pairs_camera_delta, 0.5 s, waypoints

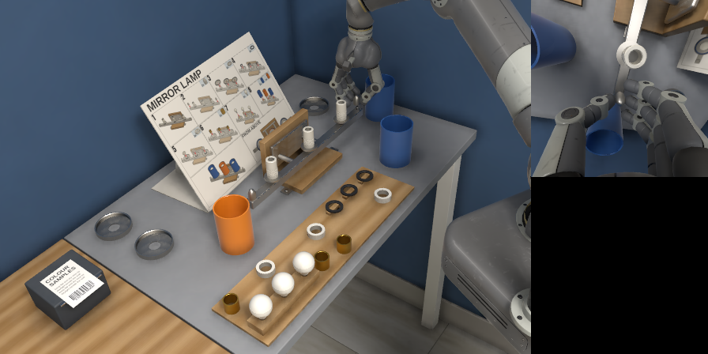R 247 -218 1590, 6 77 64, -87 -28 41, 15, tips 0 -19 176, 30 16 177, 0 19 179, -30 15 178. Base. Camera 948, -9 -78 -62

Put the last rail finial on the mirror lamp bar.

position x=+2 y=+12 z=+10 grip=-14 thumb thumb_x=+0 thumb_y=+4 thumb_z=-1 index index_x=+0 index_y=+0 index_z=+0 middle middle_x=+0 middle_y=-5 middle_z=-1 ring ring_x=+0 ring_y=+0 ring_z=+0
